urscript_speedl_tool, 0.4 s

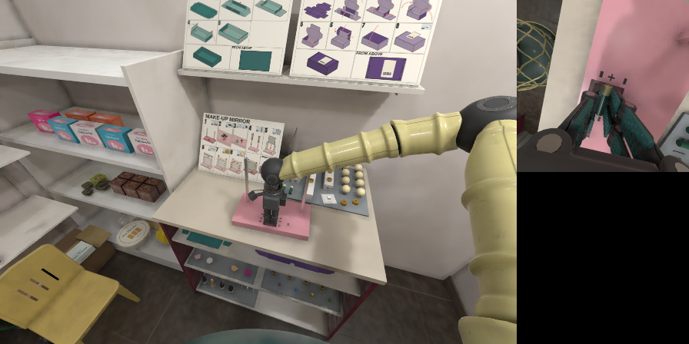R 49 628 494, 0 100 0, 24 0 97, 14. Base. Camera 676, 0 63 78, 100 0 0

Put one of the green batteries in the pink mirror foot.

speedl(in_tool([0.001, 0.000, 0.001, 0.00, 0.00, 0.00]), a=5)
rq_move(190)
set_base([0.000, 0.000, 0.000])
